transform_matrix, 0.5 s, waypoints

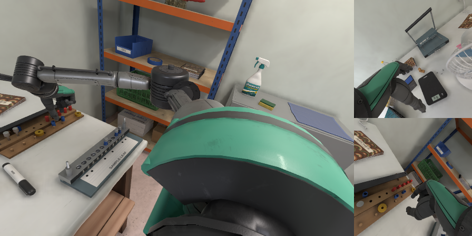R 604 -441 835, 0 -6 -100, 46 -89 5, 15, tips 15 26 125, 15 68 125, 7 43 74, -10 40 66, -22 39 59. L 516 242 1132, 0 0 -100, -100 0 0, 96, tips 15 12 123, 21 -106 124, 4 -106 125, -13 -107 122, -28 -104 102. Base. Head -72 30. Camera 128 -86 1227, 15 -82 -55, -93 -31 21
right matrix: 0.889 0.458 0.005 0.604 0.457 -0.888 -0.057 -0.441 -0.022 0.052 -0.998 0.835; gripper: 0.015; thumb: 0.015 0.026 0.125; index: 0.015 0.068 0.125; middle: 0.007 0.043 0.074; ring: -0.010 0.040 0.066; little: -0.022 0.039 0.059
left matrix: 0.000 -1.000 0.004 0.516 -1.000 0.000 0.001 0.242 -0.001 -0.004 -1.000 1.132; gripper: 0.096; thumb: 0.015 0.012 0.123; index: 0.021 -0.106 0.124; middle: 0.004 -0.106 0.125; ring: -0.013 -0.107 0.122; little: -0.028 -0.104 0.102
base: 0.000 0.000 0.000
head: -1.255 0.524

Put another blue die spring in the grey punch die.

right matrix: 0.992 0.125 0.000 0.643 0.124 -0.990 -0.066 -0.441 -0.008 0.065 -0.998 0.809; little: -0.021 0.039 0.059
left matrix: 0.000 -1.000 0.003 0.516 -1.000 0.000 0.000 0.242 0.000 -0.003 -1.000 1.132
head: -1.254 0.524
